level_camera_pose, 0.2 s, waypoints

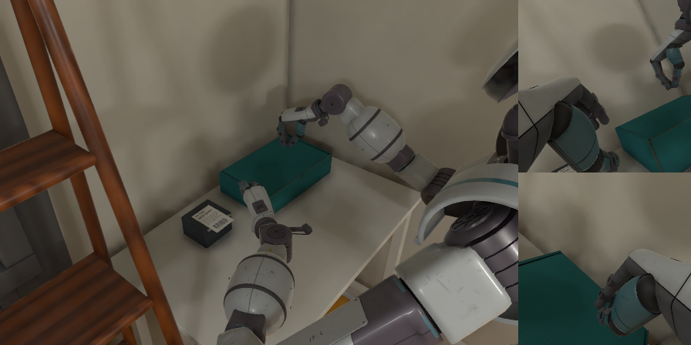R 89 823 1327, -19 98 10, -87 -21 44, 0, tips 20 49 151, 31 65 155, 6 63 154. L -26 851 1025, -16 66 74, 37 73 -57, 50, tips 22 -22 153, 29 -92 155, 6 -92 154. Base. Camera 999, -1 58 81, 100 1 0
R522706582481598510413479544000t500500500i500500500m500500500 L493713506484566574537573443050t500500500i500500500m500500500 B500500500

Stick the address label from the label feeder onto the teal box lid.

R520705586480598508409478535000t501508498i499494498m500498499 L491714502473563573537577448043t500496500i500502500m500504500
